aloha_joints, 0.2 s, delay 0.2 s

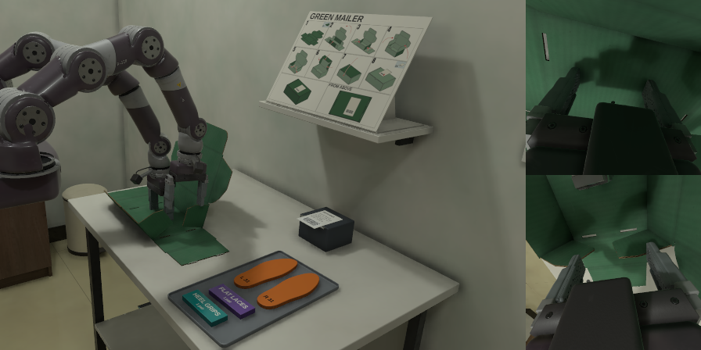R joints -11 56 6 90 2 35 -79, 476 -106 99, -11 0 -99, 99 -3 -11, 91. L joints -20 53 39 61 -1 26 21, 472 42 15, 1 0 -100, 1 -100 0, 93. Torso joints 764. Base. Camera -124 -1204 632, 59 73 -33, 79 -61 5
[-0.344, 0.921, 0.684, 1.069, -0.009, 0.461, 0.363, 0.99, -0.184, 0.977, 0.100, 1.563, 0.034, 0.608, -1.386, 0.97, 0.764, 0.000, 0.000, 0.000]

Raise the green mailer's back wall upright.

[-0.348, 0.949, 0.682, 1.052, -0.038, 0.454, 0.395, 1.00, -0.179, 1.012, 0.095, 1.533, 0.063, 0.694, -1.415, 0.97, 0.763, 0.000, 0.000, 0.000]
